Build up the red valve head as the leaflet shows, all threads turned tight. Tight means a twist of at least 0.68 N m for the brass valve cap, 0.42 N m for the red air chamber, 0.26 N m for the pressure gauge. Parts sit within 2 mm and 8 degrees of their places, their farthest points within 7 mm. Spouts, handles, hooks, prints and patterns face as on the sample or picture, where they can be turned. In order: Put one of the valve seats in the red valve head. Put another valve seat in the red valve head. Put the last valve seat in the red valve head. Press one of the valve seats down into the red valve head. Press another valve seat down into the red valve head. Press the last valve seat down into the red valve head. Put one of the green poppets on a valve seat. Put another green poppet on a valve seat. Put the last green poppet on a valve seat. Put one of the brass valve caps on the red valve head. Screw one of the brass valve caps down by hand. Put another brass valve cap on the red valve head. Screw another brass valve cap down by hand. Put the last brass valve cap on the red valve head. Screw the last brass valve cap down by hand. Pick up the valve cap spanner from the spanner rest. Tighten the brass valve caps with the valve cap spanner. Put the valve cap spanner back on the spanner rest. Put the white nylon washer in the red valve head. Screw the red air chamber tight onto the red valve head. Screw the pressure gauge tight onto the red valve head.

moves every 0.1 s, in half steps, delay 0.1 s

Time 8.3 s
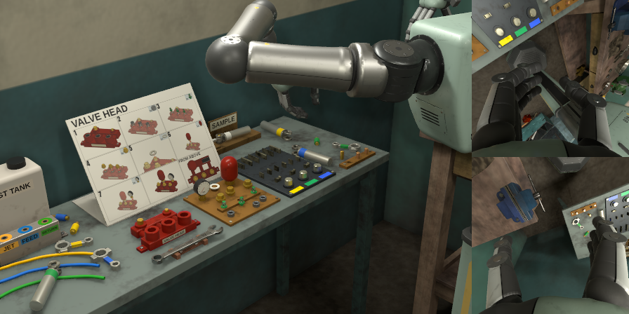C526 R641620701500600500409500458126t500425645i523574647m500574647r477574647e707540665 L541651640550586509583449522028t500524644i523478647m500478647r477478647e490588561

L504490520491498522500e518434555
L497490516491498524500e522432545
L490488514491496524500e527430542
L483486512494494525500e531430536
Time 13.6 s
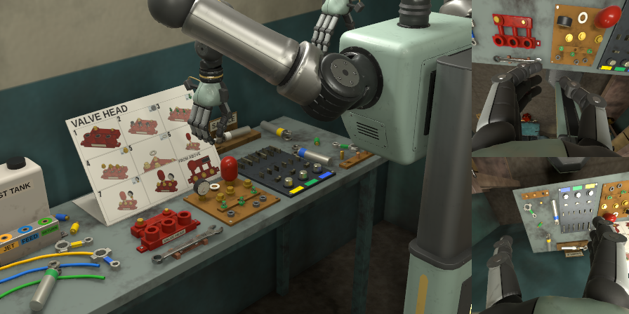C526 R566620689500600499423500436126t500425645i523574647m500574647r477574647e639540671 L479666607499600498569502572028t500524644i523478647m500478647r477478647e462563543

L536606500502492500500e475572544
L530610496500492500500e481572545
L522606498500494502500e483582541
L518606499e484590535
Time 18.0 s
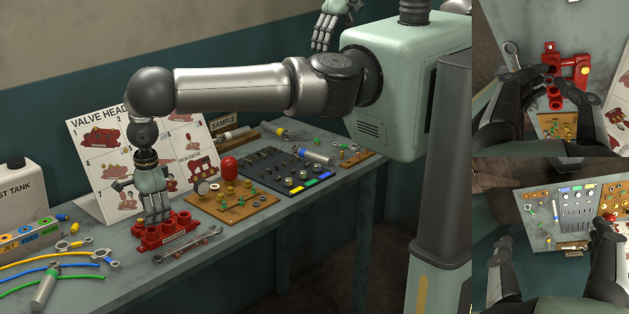C526 R566620689500600499423500436126t500425645i523574647m500574647r477574647e639539671 L435703576503600498442503581015t500515644i523488645m500482647r477488645e455597517

L498500498
hold
hold
hold
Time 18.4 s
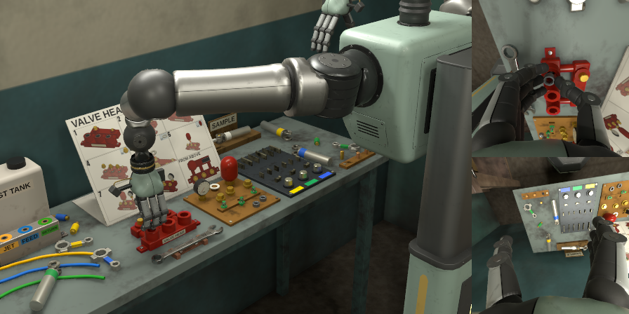C526 R566620689500600500423500436126t500425645i523574647m500574647r477574647e639539671 L435703575502600498442503581016t500515644i523488645m500482647r477488645e455597516

hold
L504504504
L504512506t500496499i500501500m500507498r500501500
L504514504t500499499m500502499
L502510500t500501500i500499500m500499500r500499500
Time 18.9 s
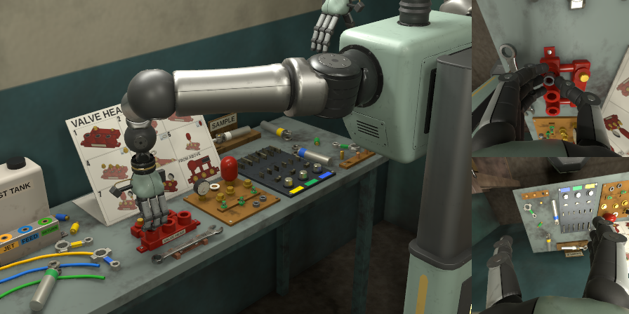C526 R566620689500600499423500436126t500425645i523574647m500574647r477574647e639539671 L435705576502600498442503581016t500515645i523489645m500482647r477488645e455598518

L502504500500500500500
L502504500t500501500i500498500m500499500r500498500
Lt500501500i500498500m500499500r500498500
Lt500503500i500496500m500496501r500496500
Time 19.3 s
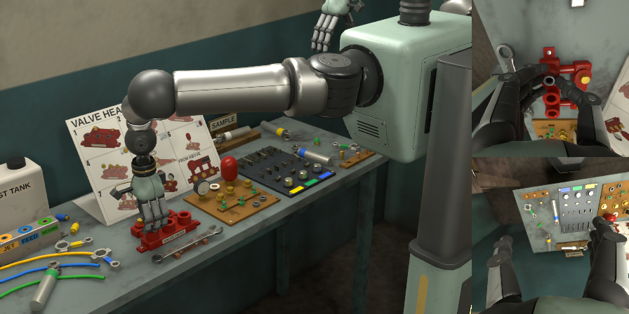C526 R566620689500600500423500436126t500425645i523574647m500574647r477574647e639539671 L435706576503600498442503581018t500517645i523487645m500481646r477487645e454598518

Lt500503500m500495501
hold
L504500498500500500500m500495501
L504494498m500495502
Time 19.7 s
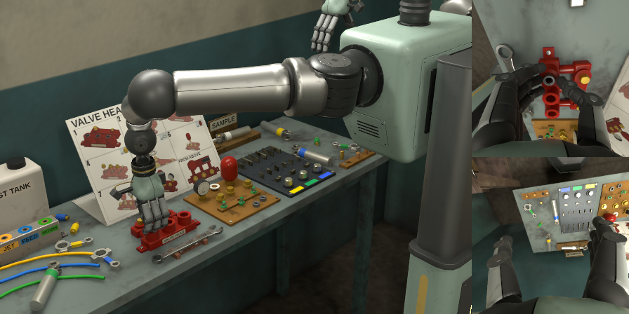C526 R566620689500600499423500436126t500425645i523574647m500574647r477574647e639539671 L435706577503600498442503581022t500520645i523484645m500480646r477484645e454598519

L504488498t500499500i500498501m500499501r500499501
L504480498t500495500i500501502m500505500r500502501
L506478498m500507499
L506482498i500503500m500506499r500504500
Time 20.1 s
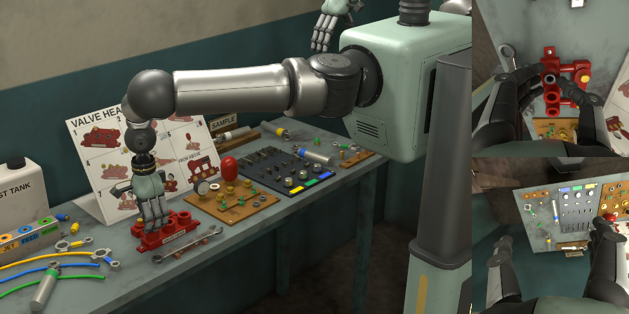C526 R566620689500600499423500436126t500425645i523574647m500574647r477574647e639539671 L435704576503600498442503581021t500518645i523483646m500479647r477484646e455597517

L504490500t500495500i500505500m500506500r500504500
L502498500i500505500m500505500r500504500
L502502500i500504500m500505500r500504500
L502508500t500498500i500503500m500505500
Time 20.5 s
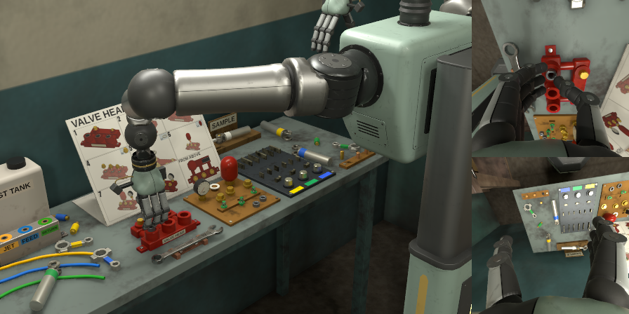C526 R566620689500600499423500436126t500425645i523574647m500574647r477574647e639539671 L436703576503600498442503581009t500513645i523488647m500486647r477488646e455597517

L502514500t500493498i500504499m500504499r500503499
L502516500t500499500i500501500m500501500r500501500
L502514500m500502500
L502516498
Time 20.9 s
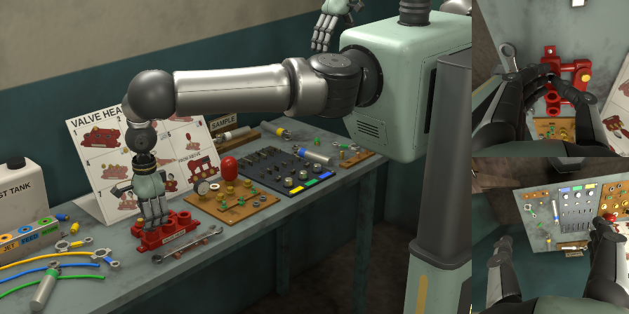C526 R566620689500600499423500436126t500425645i523574647m500574647r477574647e639539671 L436705576503600498442503581003t500510644i523491646m500489646r477490646e455598518

L502516500t500503501
L504514498
Lt500504502m500502500
Lt500504502m500502500
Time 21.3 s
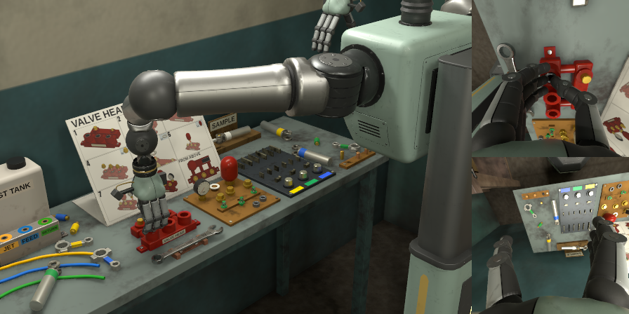C526 R567620689500600500423500436126t500425645i523574647m500574647r477574647e639539671 L436706576502600498442503581002t500509643i523491646m500489646r477490646e455598518

Lt500505503
Lm500503500
L502502498t500506503
L504492500
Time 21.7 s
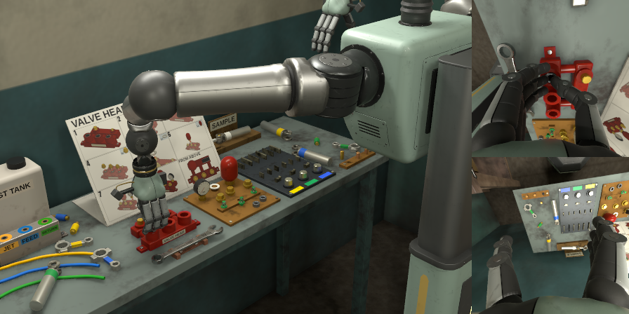C526 R567620689500600499423500436126t500425645i523574647m500574647r477574647e639539671 L436706576502600498442503581002t500510644i523491646m500489647r477490646e455598518

L515480509500502500500t500506503
L533474520500504500500t500508503i500498500m500499500r500498500
L563484536500510500500t500505500i500494500m500494500r500495500e496484524
L586494552500514500500t500506498i500491500m500490500r500491500
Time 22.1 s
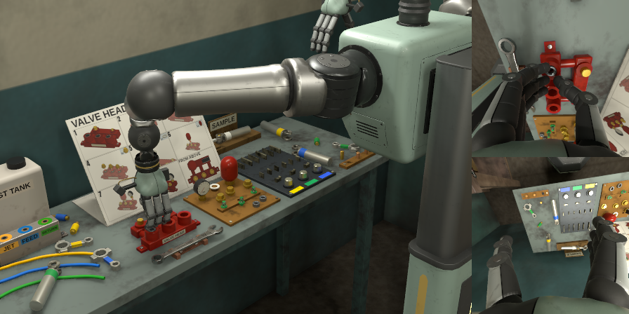C526 R566620689500600500423500436126t500425645i523574647m500574647r477574647e639539671 L440703579503600498443503582007t500516647i523490646m500491647r477490646e454597519

L596500559500516500500t500507498i500489500m500488500r500489500
L598504561500516500500
L596504559500516500500
L596504557502516498500e499496576
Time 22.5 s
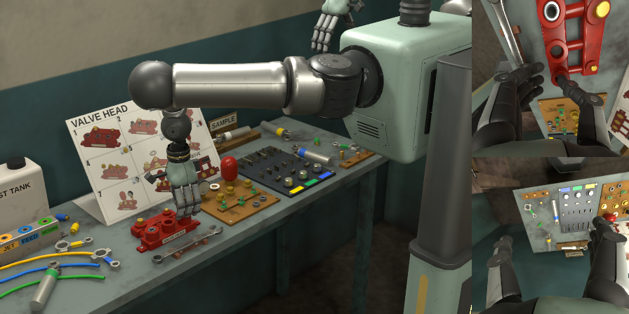C526 R566620689500600499423500436126t500425645i523574647m500574647r477574647e639539671 L460703592502600497454503589025t500522645i523479646m500479647r477479646e453597533

L596504559502516498500
L596504559500516500500
L598504559500516500500
L600502559502516500500
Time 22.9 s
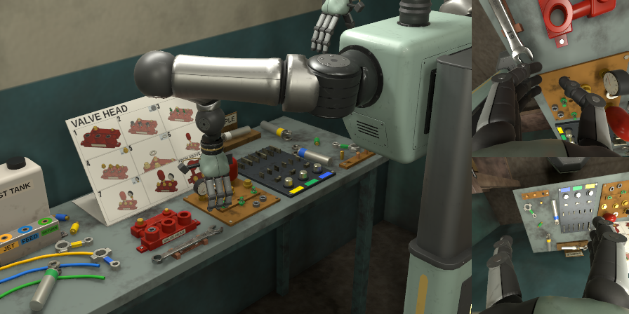C526 R566620689500600500423500436126t500425645i523574647m500574647r477574647e639539671 L480705605502600497465504594027t500523645i523478647m500478647r477478646e455597552

L596502557502514500500e529506598
L588504552500514498500
L567514539500512498500
L542522523
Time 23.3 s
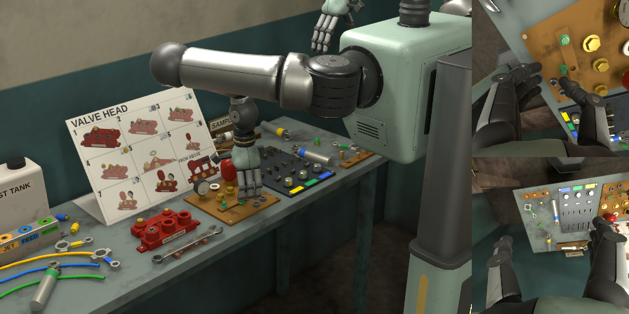C526 R567620689500600499423500436126t500425645i523574647m500574647r477574647e639539671 L500706617502600497476504597027t500523645i523478647m500478647r477478646e461599571

L517514509502502500500
L504504500
hold
hold
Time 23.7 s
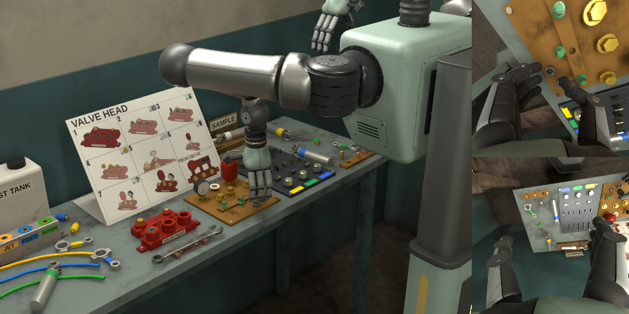C526 R566620689500600499423500436126t500425645i523574647m500574647r477574647e639539671 L503709619502600497477503597027t500523645i523478647m500478647r477478646e462601573

hold
hold
hold
L498498498
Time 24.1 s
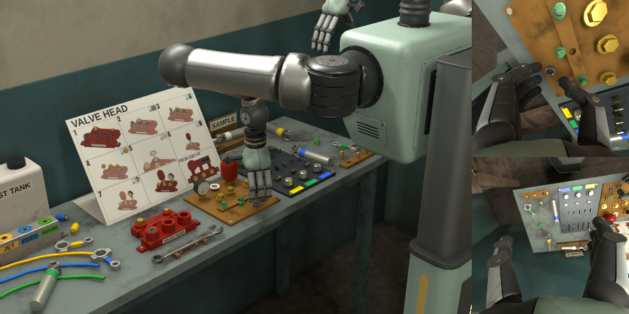C526 R567620689500600499423500436126t500425645i523574647m500574647r477574647e639539671 L503708619502600497477503597027t500523645i523478647m500478647r477478646e462601573

hold
hold
hold
L500514498
L500528496
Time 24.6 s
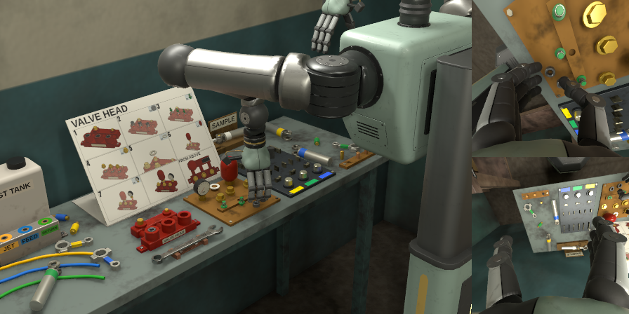C526 R567620689500600499423500436126t500425645i523574647m500574647r477574647e639539671 L503709619502600497477503597027t500524645i523478647m500478647r477478646e462601573

L500532496
L500524496t500498500i500502500m500502500r500501500
L500512498t500495500i500505500m500505500r500505500
L502504498i500508500r500508500
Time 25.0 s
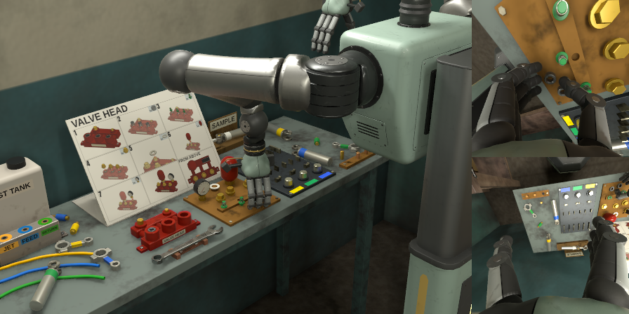C526 R566620689500600499423500436126t500425645i523574647m500574647r477574647e639539671 L502715619502600497477503597026t500523645i523479646m500479647r477478646e462605573

L502502498t500495500i500505500m500505500r500504500
Lt500495500i500505500m500505500r500504500
Lt500495500i500504500m500505500r500504500
Lt500498499i500501500m500501499r500501500
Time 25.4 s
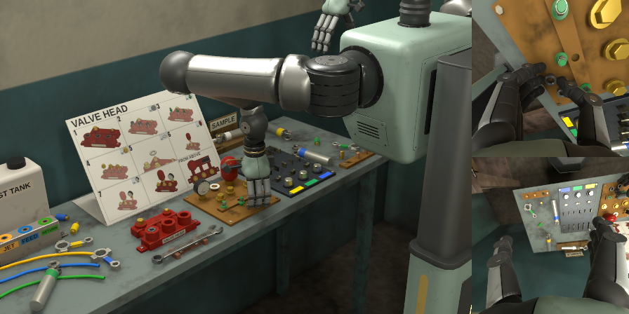C526 R567620689500600499423500436126t500425645i523574647m500574647r477574647e639539671 L502715619502600498477503597018t500519645i523485647m500483647r477484646e462605573

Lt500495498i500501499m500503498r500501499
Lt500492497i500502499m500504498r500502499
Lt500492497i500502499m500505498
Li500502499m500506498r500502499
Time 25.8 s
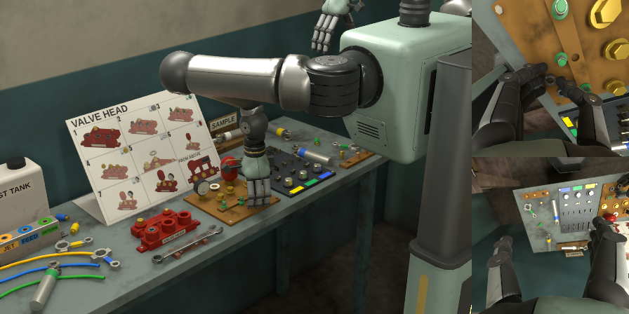C526 R567620689500600499423500436126t500425645i523574647m500574647r477574647e639539671 L502715619502600498477503597017t500517644i523487646m500483647r477487646e462605573

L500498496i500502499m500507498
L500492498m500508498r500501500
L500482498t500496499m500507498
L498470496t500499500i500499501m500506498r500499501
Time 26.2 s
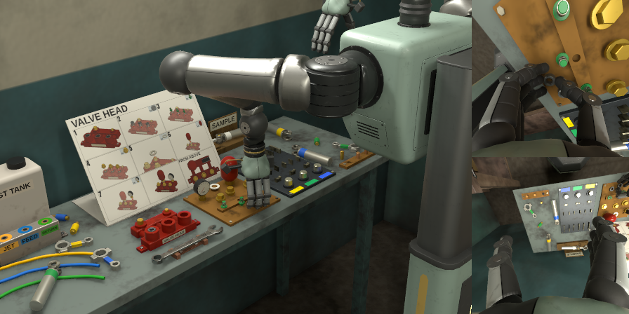C526 R566620689500600499423500436126t500425645i523574647m500574647r477574647e639539671 L502714619502600497477503597016t500516644i523489645m500482647r477488645e462604573

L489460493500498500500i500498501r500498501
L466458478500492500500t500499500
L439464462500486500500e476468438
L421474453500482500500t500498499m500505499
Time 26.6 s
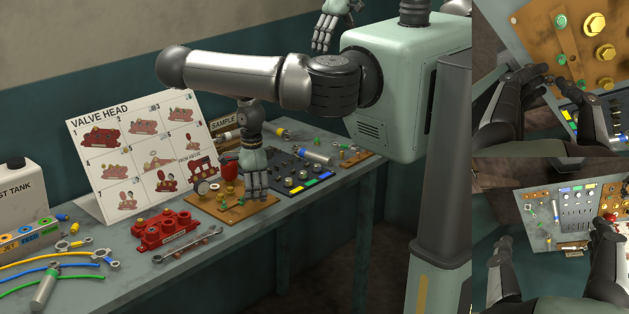C526 R567620689500600499423499436126t500425645i523574647m500574647r477574647e639539671 L495705615502600497472503596017t500518645i523488646m500483647r477487646e458598564

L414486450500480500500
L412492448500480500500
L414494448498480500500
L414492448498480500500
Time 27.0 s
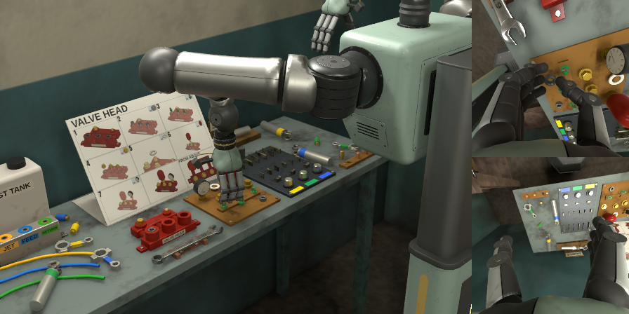C526 R566620689500600499423500436126t500425645i523574647m500574647r477574647e639540671 L479703605503600498459503591017t500518645i523488646m500483647r477486646e454596546

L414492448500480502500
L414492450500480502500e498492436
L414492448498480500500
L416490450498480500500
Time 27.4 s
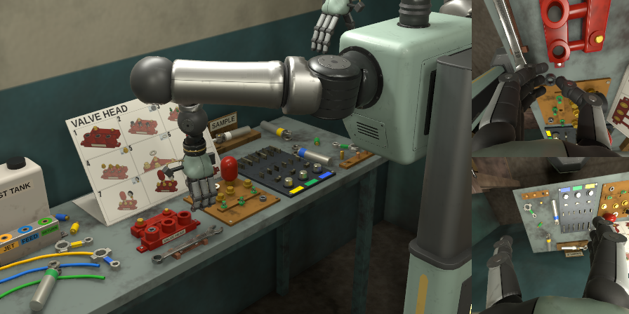C526 R566620689500600499423500436126t500425645i523574647m500574647r477574647e639539671 L458702593503600498444504583017t500518645i523488646m500483647r477486646e453595531

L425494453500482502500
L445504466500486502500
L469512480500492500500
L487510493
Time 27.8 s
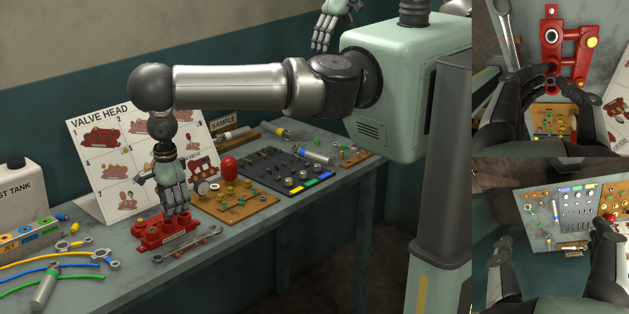C526 R566620689500600499423500436126t500425645i523574647m500574647r477574647e639539671 L446702586503600498436504577017t500518645i523488646m500483647r477486646e454597524

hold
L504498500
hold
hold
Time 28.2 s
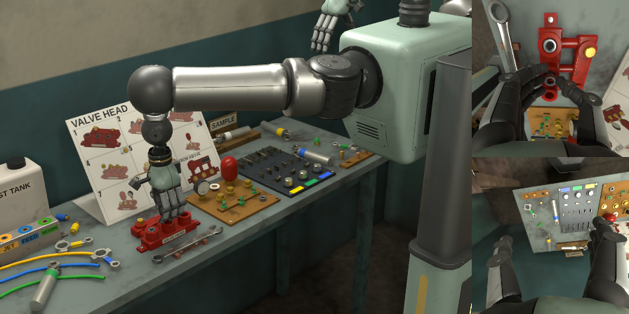C526 R566620689500600499423500436126t500425645i523574647m500574647r477574647e639539671 L445704585503600498436504577017t500518645i523488646m500483647r477486646e454597523

hold
hold
L504496500
hold
hold
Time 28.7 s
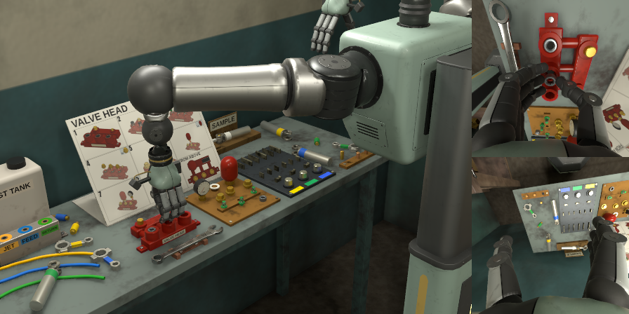C526 R566620689500600499423500436126t500425645i523574647m500574647r477574647e639539671 L445703585503600498436504577017t500518645i523488646m500483647r477486646e454597523

hold
L504504498
L504510498m500503499
L502512498t500499500m500501500
L502510498t500501500m500499500
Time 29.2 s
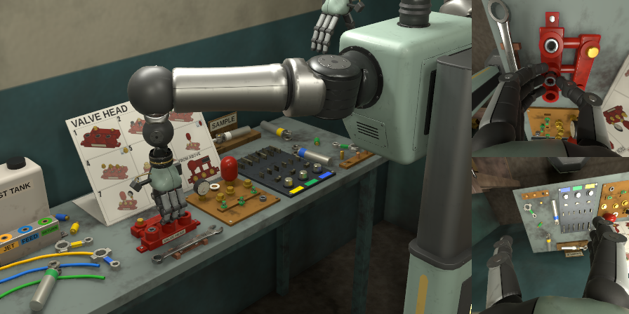C526 R566620689500600499423500436126t500425645i523574647m500574647r477574647e639539671 L445705585503600498436504577017t500518645i523488646m500483647r477486646e454598524

L502506498i500499500r500499500
L502504500t500501500i500498500m500499500r500498500
Lt500501500i500498500m500498500r500498500
Lt500503500i500497500m500496501r500497500
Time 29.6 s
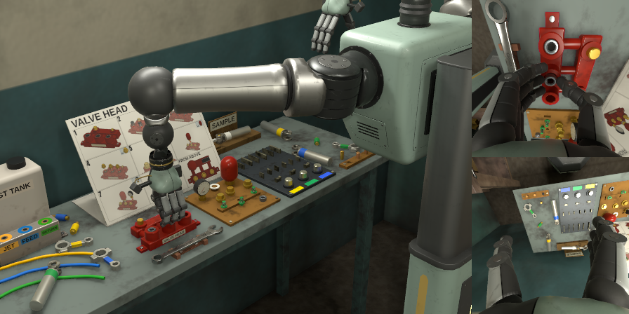C526 R566620689500600499423500436126t500425645i523574647m500574647r477574647e639539671 L445706585503600498436504577019t500519645i523486646m500482646r477485646e454598524

hold
Lm500496501
Lt500501500m500495501
L504496498t500499500
L504490498m500495502
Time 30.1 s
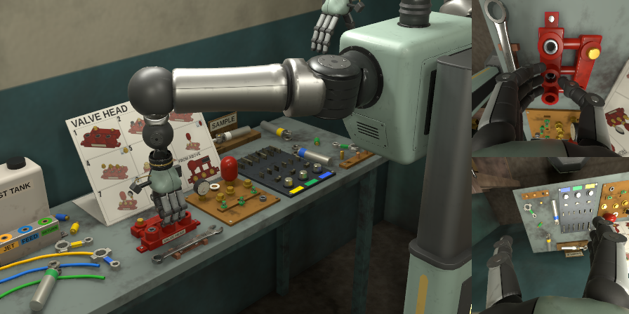C526 R566620689500600499423500436126t500425645i523574647m500574647r477574647e639539671 L445706585503600498436504577025t500522645i523484646m500479646r477483646e454598524

L502488498500500502500t500499500i500497500m500499501r500498500
Lm500502500
Lt500501500i500497500r500498500
L502498500
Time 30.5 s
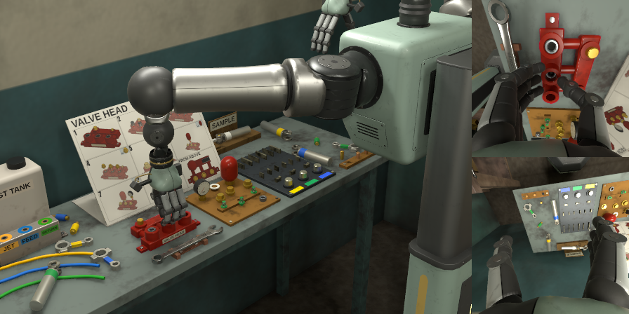C526 R566620689500600499423500436126t500425645i523574647m500574647r477574647e639539671 L445705585503600498436503577024t500521645i523482646m500479647r477481646e454598523

Lr500499500
L502494500
L502486500
L512478505500504500500
L525474512500510500500t500501500i500498500r500499500
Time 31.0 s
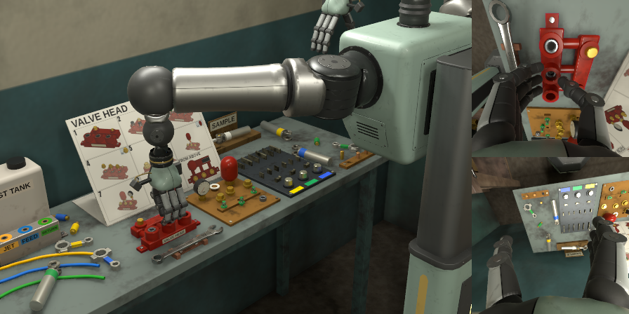C526 R566620689500600499423500436126t500425645i523574647m500574647r477574647e639539671 L445703585503600498436503577025t500522645i523481646m500479647r477480646e454597523

L548484531500520500500t500502500i500497500m500499499r500498500e498486534
L571498547500532500500e496488554
L588504558500540500500i500499501e497494572
L593506562500542500500m500499500
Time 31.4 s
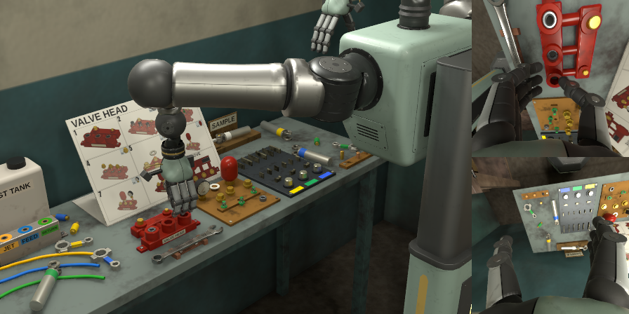C526 R566620689500600500423500436126t500425645i523574647m500574647r477574647e639539671 L459701594502600498455503589027t500523645i523478646m500479646r477479646e453594533

L594508560500542500500
L594506558500544500500
L590504556500542500500
L590506558502542498500e518500591
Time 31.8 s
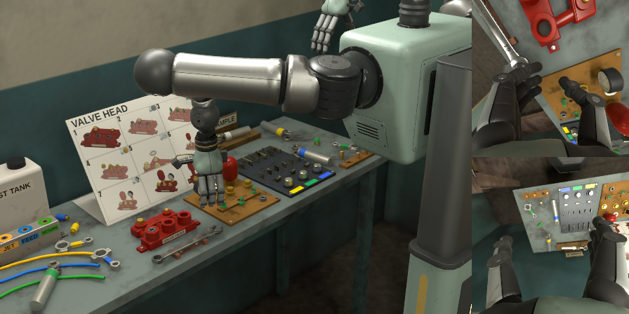C526 R566620689500600499423500436126t500425645i523574647m500574647r477574647e639540671 L478703607501600496485504599027t500524645i523478647m500478646r477479646e455595551

L592506560502542498500
L590506558502540500500
L592506558500542500500
L588506554500540500500
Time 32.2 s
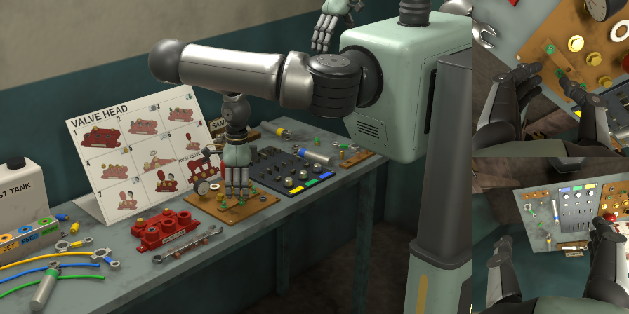C526 R566620689500600499423500436126t500425645i523574647m500574647r477574647e639539671 L495704619500600497513503599027t500524645i523478647m500478646r477479646e461596572

L571512543502532500500
L542522525502520500500
L519518511
hold
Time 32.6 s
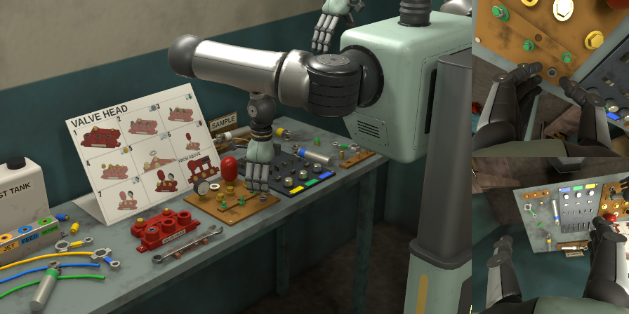C526 R567620689500600499423500436126t500425645i523574647m500574647r477574647e639539671 L508708627499600497533503594027t500524645i523478647m500478646r477479646e467599583

hold
L500500496500500500500
hold
L500510496
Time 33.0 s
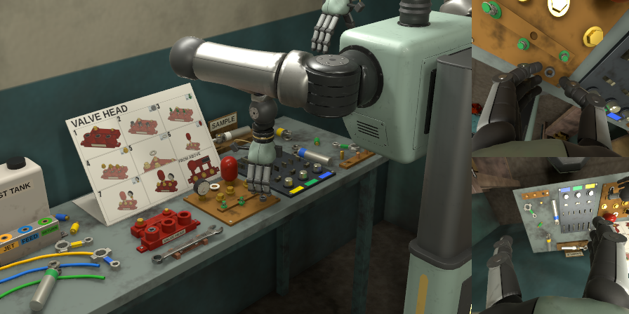C526 R567620689500600499423500436126t500425645i523574647m500574647r477574647e639539671 L508708627500600497533503594027t500524645i523478647m500478646r477479646e468599583

L496522496e502508504
L496528496
L498524498t500499500i500501500
L500516498t500496500i500505500m500503500r500504500
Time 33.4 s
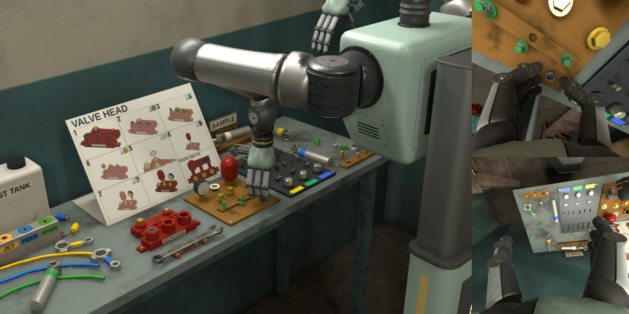C526 R566620689500600499423500436126t500425645i523574647m500574647r477574647e639539671 L507714627499600497533503594027t500524645i523479647m500478646r477479646e468602584

L502506498t500492500i500506500m500507500r500507500
Lt500495500i500506500m500509500r500504500
Lt500495500i500506500m500504500r500504500
Lt500501500m500499500r500504500
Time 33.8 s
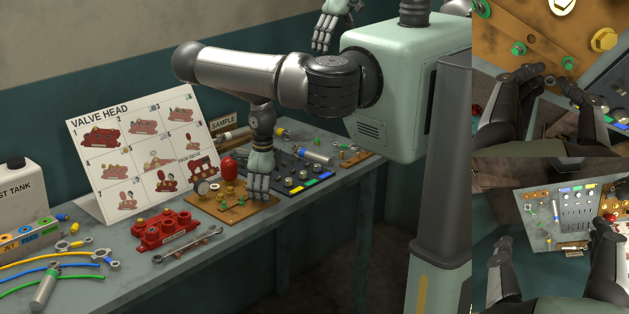C526 R567620689500600499423500436126t500425645i523574647m500574647r477574647e639539671 L507715627499600497533503594017t500519645i523484647m500483647r477483646e468602584

L500500498t500500499
Lt500496499i500501499m500504499r500500499
Lt500493498i500502499m500506499r500500499
Lt500490497i500503498m500507498r500501499
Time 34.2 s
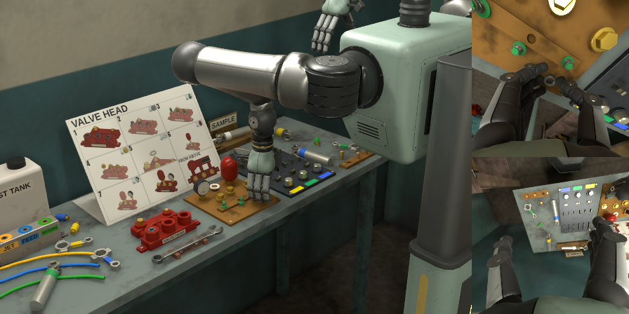C526 R567620689500600499423500436126t500425645i523574647m500574647r477574647e639539671 L507715627500600497533503594017t500518645i523488646m500483647r477486646e468602584

hold
Lm500507498r500502500
Lt500494498m500509498
Li500501500m500509497
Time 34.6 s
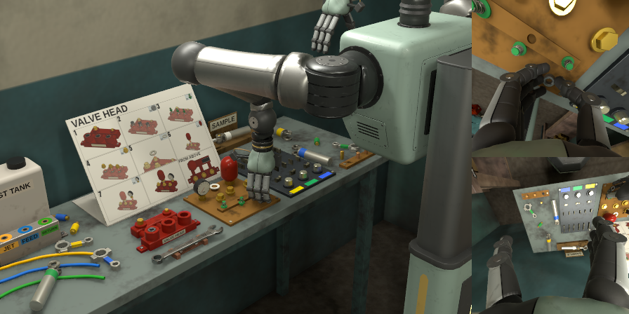C526 R567620689500600499423500436126t500425645i523574647m500574647r477574647e639539671 L507715627500600497533503594015t500515644i523490645m500482647r477487645e468602584

L500500496m500510497
hold
hold
L500492498
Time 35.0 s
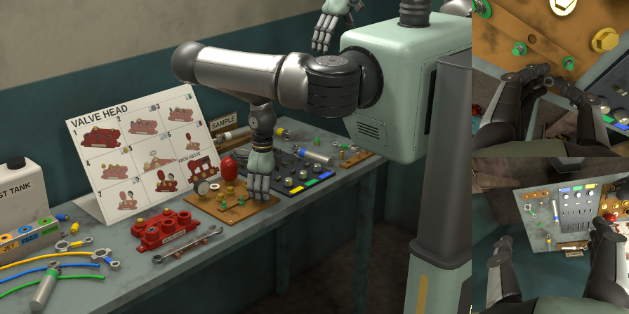C526 R567620689500600499423500436126t500425645i523574647m500574647r477574647e639539671 L507715627500600497533503594015t500515644i523491645m500482647r477488645e468602583

L500482498
L496466496500498500500
L487456491500492500500
L458456473500478500500
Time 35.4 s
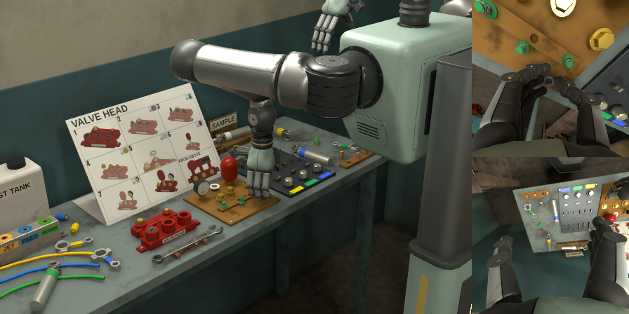C526 R567620689500600499423500436126t500425645i523574647m500574647r477574647e639539671 L506710626500600497532503595015t500515644i523491645m500482647r477488645e466599581

L429466455500462500500
L412478444500452500500
L406488440500448500500
L406490440500446500500e472494412
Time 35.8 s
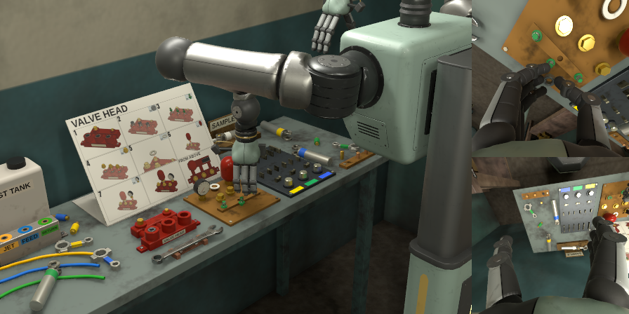C526 R567620689500600499423499436126t500425645i523574647m500574647r477574647e640540671 L491704617501600497503503600015t500515644i523491645m500482647r477488645e458596562

L408492442498448500500
L408492442498448500500
L410490444500448500500
L408490442500448502500
